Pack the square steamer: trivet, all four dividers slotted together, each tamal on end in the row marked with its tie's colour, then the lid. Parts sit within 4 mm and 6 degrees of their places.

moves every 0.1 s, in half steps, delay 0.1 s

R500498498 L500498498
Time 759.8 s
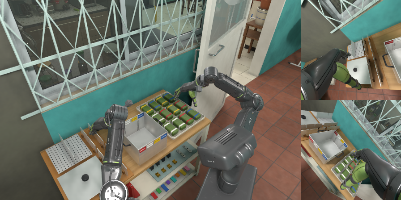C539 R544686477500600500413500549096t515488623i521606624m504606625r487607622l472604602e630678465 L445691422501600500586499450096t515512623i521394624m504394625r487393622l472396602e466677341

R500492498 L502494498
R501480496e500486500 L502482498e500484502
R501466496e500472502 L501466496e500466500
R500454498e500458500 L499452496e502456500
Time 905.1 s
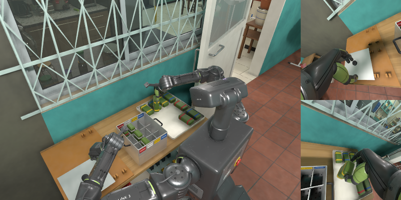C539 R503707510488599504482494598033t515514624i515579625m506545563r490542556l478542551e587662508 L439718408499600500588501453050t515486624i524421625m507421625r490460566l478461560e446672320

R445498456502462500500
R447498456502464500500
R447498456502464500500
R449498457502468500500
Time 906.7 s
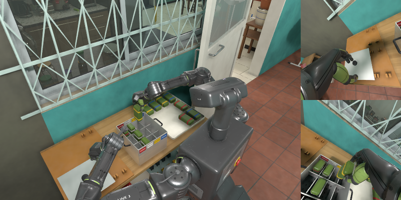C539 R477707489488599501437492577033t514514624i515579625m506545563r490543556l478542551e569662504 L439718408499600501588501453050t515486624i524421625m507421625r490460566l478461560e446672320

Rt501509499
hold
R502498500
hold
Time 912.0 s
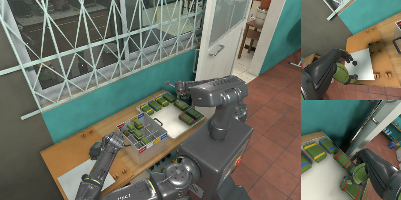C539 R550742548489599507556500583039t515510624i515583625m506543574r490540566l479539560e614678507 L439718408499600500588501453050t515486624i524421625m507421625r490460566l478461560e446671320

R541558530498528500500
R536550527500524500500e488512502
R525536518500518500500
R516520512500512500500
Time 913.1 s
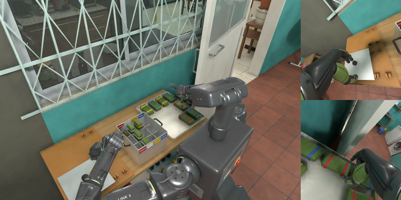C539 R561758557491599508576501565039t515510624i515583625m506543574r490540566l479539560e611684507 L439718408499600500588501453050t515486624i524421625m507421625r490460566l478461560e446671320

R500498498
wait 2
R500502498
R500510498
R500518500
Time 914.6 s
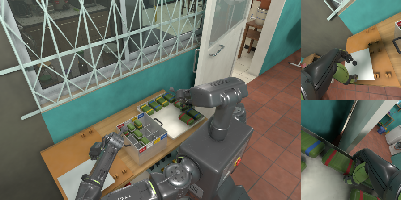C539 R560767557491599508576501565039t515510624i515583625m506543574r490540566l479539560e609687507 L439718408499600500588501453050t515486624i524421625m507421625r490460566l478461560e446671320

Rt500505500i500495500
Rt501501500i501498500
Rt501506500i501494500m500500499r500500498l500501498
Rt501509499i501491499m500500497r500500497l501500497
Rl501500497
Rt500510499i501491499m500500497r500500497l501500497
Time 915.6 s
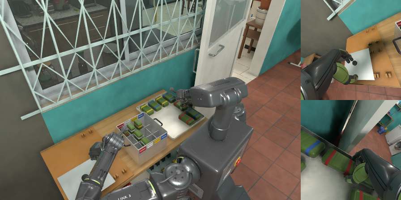C539 R561767557491599508576501565032t515514624i515579625m506544568r490540561l479539555e609687507 L439718408499600500588501453050t515486624i524421625m507421625r490460566l478461560e446671320

R500490498m500500497r500501497l500501498
R500480498
R502460500m500500497l500501498
R502442500m500501498r499501498
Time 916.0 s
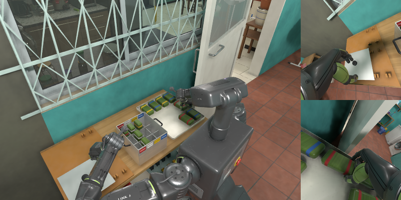C539 R560765557491599508576501565032t515514624i515579625m506544565r491541558l479540553e609687507 L439718408499600500588501453050t515486624i524421625m507421625r490460566l478461560e446671320

R502424498
R499412494e518466499
R494408489498496500500m500501499r500502499l500501499e516464500
R485414478498492500500e508470501
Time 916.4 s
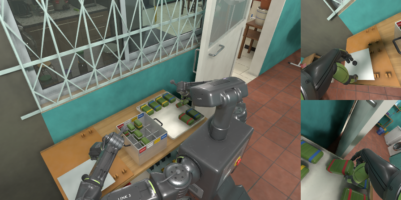C539 R560748556491599508576501565033t515514624i515579625m506545563r490542556l479541551e613681507 L439718408499600500588501453050t515486624i524421625m507421625r490460566l478461560e446671320

R472426460498484498500e508478499
R457432444498476500500e500478502
R449444433498472500500
R446450425498468498500
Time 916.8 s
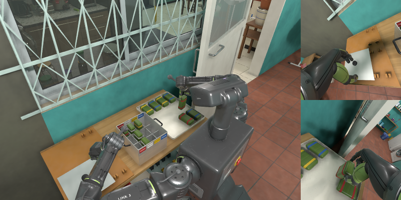C539 R553733547490599505566502575033t515514624i515579625m506545562r490543556l478542551e615675507 L439718408499600500588501453050t515486624i524421625m507421625r490460566l478461560e446671320

R442446424498466500500
R442450424496468501500
R442450424496468499500
R442450424496468499500e460476506
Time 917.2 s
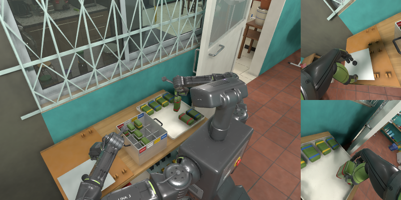C539 R541722530490599501546504589033t515514624i515579625m506545562r490543556l478542551e611673508 L439718408499600500588501453050t515486624i524421625m507421625r490460566l478461560e446672320

R442450424498466500500t502509499i500491499e458470504
R442450424498466500500e456464503
R442454424496468501500e451456499
R442456424496468501500e451446495
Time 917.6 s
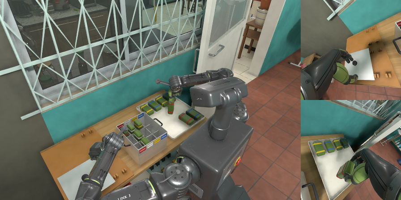C539 R528712513491600497522505597033t516514624i515579625m506545562r490543556l478542551e602667509 L439718408499600500588501453050t515486624i524421625m507421625r490460566l478461560e446671320

R442466422496466501500e448456494
R439476420496466499500e438472493
R437488419496466499500e434488494
R435494417496464501500e432492490
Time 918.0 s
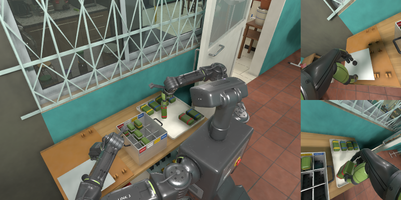C539 R515706496493599492497508600033t516514624i515579625m506545562r490543556l478542551e590658508 L439718408499600500588501453050t515486624i524421625m507421625r490460566l478461560e446671320

R436498415496464501500t499509499e431492486
R437498417496464501500e431492482
R437498417496464501500e428498479
R437498417496466501500e430498476
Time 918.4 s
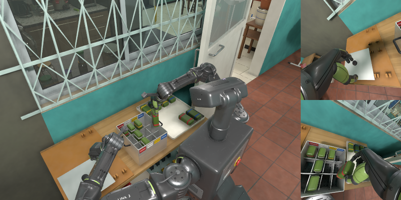C539 R501706477496599488470510595033t515514624i515579625m506545562r490543556l478542551e575656505 L439718408499600500588501453050t515486624i524421625m507421625r490460566l478461560e446671320

R437498417496466503500e431498472
R437498419496466503500e432500468
R442498424498468500500e438498467
R449498431498474500500
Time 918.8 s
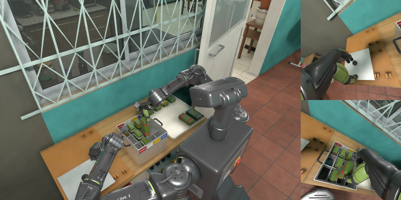C539 R487707459499599485447512584033t515514624i515579625m506545562r490543556l478542551e559655498 L439718408499600500588501453050t515486624i524421625m507421625r490460566l478461560e446671320

R461496445498482502500
R474498462498490502500
R485498478
R494496487
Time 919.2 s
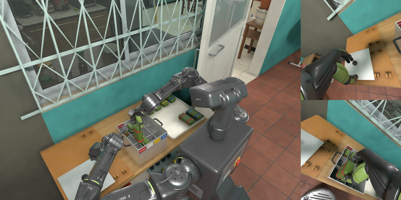C539 R478707448500599484437513577033t515514624i515579625m506545562r490543556l478542551e549656492 L439718408499600501588501453050t515486624i524421625m507421625r490460566l478461560e446671320

hold
R502496500
hold
hold
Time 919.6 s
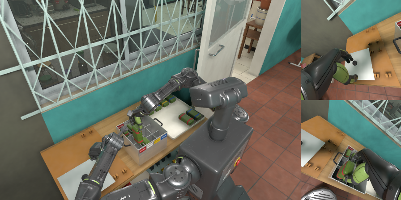C539 R478706447500599484437513577033t515514624i515579625m506545562r490543556l478542551e548656491 L439718408499600501588501453050t515486624i524421625m507421625r490460566l478461560e446671320

hold
hold
R504498499
R506498501
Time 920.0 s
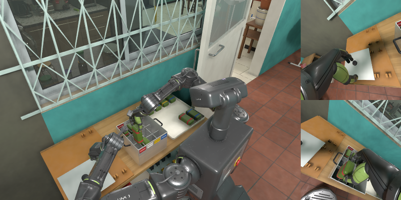C539 R478707447500599484437513577033t515514624i515579625m506545562r490543556l478542551e548656491 L439718408499600501588501453050t515486624i524421625m507421625r490460566l478461560e446671320

hold
hold
hold
R502504500
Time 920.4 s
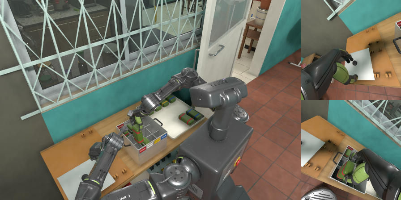C539 R478707447500599484437513577033t515514624i515579625m506545562r490543556l478542551e548656491 L439718408499600501588501453050t515486624i524421625m507421625r490460566l478461560e446671320

R502514500500500502500
R500528498501500504500
R500540498499500504500
R500554498
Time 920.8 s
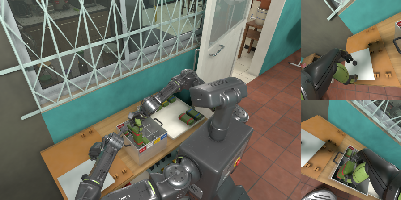C539 R478712447498599484437512577033t515514624i515579625m506545562r490543556l478542551e548658491 L439718408499600501588501453050t515486624i524421625m507421625r490460566l478461560e446671320

R502564500500500502500e492532499
R502570500e494532501
R502570500e491536497
R504564499
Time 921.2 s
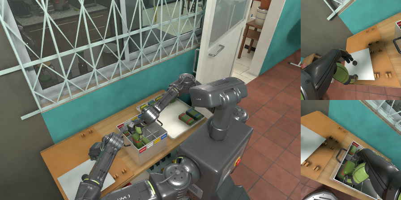C539 R477726447498599483437512577033t515514624i515579625m506545562r490543556l478542551e547665492 L439718408499600501588501453050t515486624i524421625m507421625r490460566l478461560e446671320

R504554499
R502538500
R502526500
R502514500
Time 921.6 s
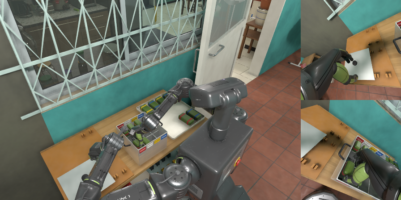C539 R477737446498599483437512577033t515514624i515579625m506545562r490543556l478542551e546672492 L439718408499600501588501453050t515486624i524421625m507421625r490460566l478461560e446671320

R502508500t500506500i501493500
R502502502t500502500i500498500
Rt500499500i500501500
Rt500498500i500504500
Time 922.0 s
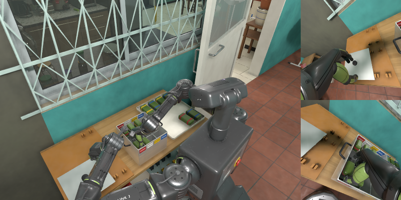C539 R477739446497599483437511577034t515513624i515579626m506545562r490543556l478542551e545674491 L439718408499600501588501453050t515486624i524421625m507421625r490460566l478461560e446671320

R502500500t500497500i500504500
hold
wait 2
R504496499
R504492499t501499500
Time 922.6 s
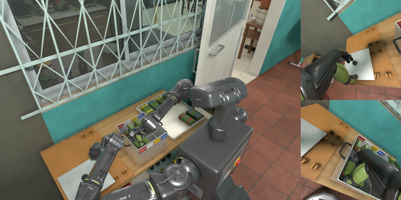C539 R477740447498599483437512577039t514511624i515583625m506545562r490543556l478542551e545674491 L439718408499600500588501453050t515486624i524421625m507421625r490460566l478461560e446671320

R502486500
R502478500
R503466504
R506458511502496500500e511472508
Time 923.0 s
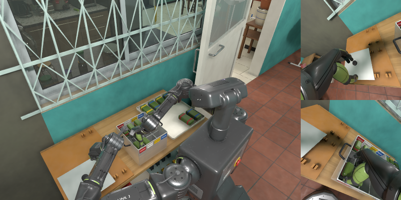C539 R477737446498599483437511577040t515509624i515583625m506545562r490543556l478542551e545673492 L439718408499600501588501453050t515486624i524421625m507421625r490460566l478461560e446671320

R508454529504490501500m500499505r500499502l500499501e525464516
R511456547504482501500t500501500m500499506r500498506l500498505
R517470570508474501500m500500506r500498504l500499504
R521482586510466500500m500500506r500499507l501499506
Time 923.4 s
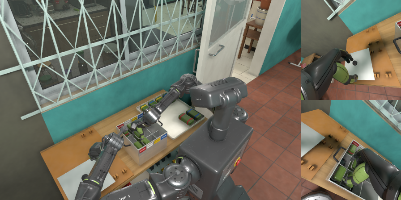C539 R478728452498599486432509572039t515510624i515583625m506544566r490542558l478540552e551666495 L439718408499600501588501453050t515486624i524421625m507421625r490460566l478461560e446671320

R522492594510464500500m500499505r500499505
R521496596510464502500m500499504r500499504l501499504
R523498596512464502500r500500502l500500502e577498527
R523498596512464502500m500500501r500500501e574496521
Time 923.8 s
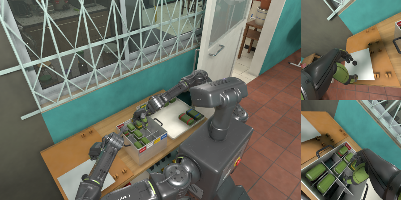C539 R482726472499600493415503553039t515510624i515583625m506544573r490540565l479539558e568666504 L439718408499600501588501453050t515486624i524421625m507421625r490460566l478461560e446671320

R523496596512464502500
R525498597512464500500
R525498597512464500500
R525498595512462502500
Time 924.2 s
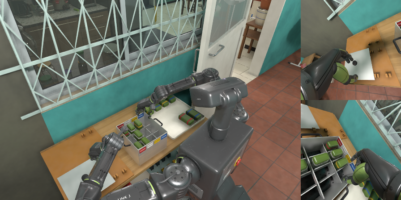C539 R486726494498600502404498528038t515510624i515583625m506543574r490540566l478539559e584666508 L439718408499600501588501453050t515486624i524421625m507421625r490460566l478461560e446671320

R524498593512462502500
R522498594512464502500
R522498594512464502500
R522498592512462502500
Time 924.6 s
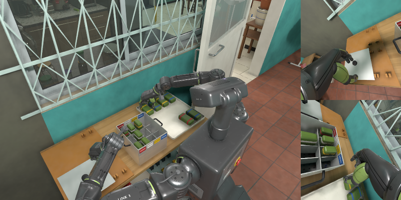C539 R491726515494599510400494502038t515510624i515583625m506544574r490540566l478539559e592669509 L439718408499600501588501453050t515486624i524421625m507421625r490460566l478461560e446671320

R523508583514462502500
R519522572514462502500
R514544554512464500500e481534497
R510562539512464500500e473540496
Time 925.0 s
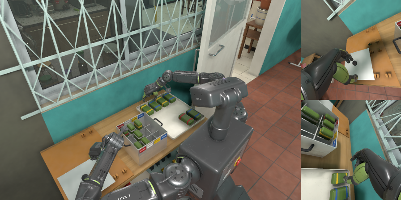C539 R494728534489598518403493475038t515510624i515583625m506543574r490540566l478539559e593675509 L439718408499600500588501453050t515486624i524421625m507421625r490460566l478461560e446671320

R508576527512464502500e471550494
R507582521512466502500e470552490
R506578515512468502500e466548489
R506570511510472500500e462542488
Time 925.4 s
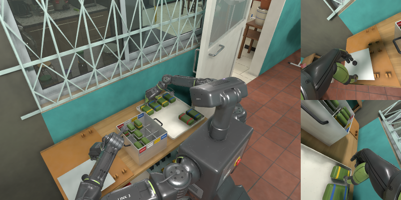C539 R496744542483596522413496451038t515510624i515583625m506544574r490540566l478539559e587685508 L439718408499600500588501453050t515486624i524421625m507421625r490460566l478461560e446671320

R503552510508478501500
R503532506506486501500
R502514502
hold
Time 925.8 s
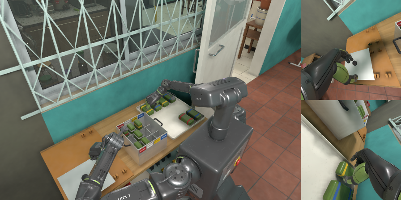C539 R497757544478594525422498437038t515510624i515583625m506544574r490540566l478539559e580692506 L439718408499600500588501453050t515486624i524421625m507421625r490460566l478461560e446671320

hold
R502498500
hold
R502500500
R500506500500498500500
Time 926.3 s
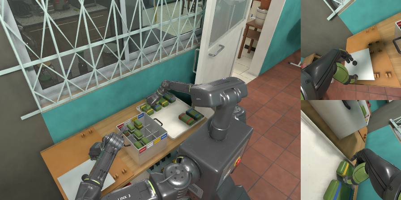C539 R497757545478594525422499437038t515510624i515583625m506543574r490540566l478539559e580693505 L439718408499600500588501453050t515486624i524421625m507421625r490460566l478461560e446671320

R500516500
R500526498
R500530500
R500528500
